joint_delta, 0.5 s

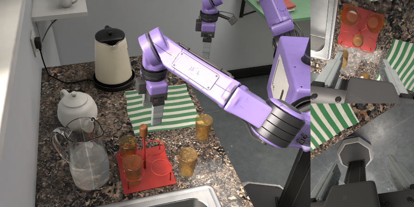R joints 152 45 58 114 -11 -110 92, 391 -164 1092, 0 0 -100, 0 -100 0, 94. L joints 138 41 60 78 -16 -125 100, 539 280 1135, 5 3 -100, 43 -90 0, 74. Torso joints 675. Base. Camera 430 988 1764, 11 -76 -64, -99 -14 0

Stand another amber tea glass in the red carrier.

R501500500499501499500500 L552569519849402659650500 B500500500
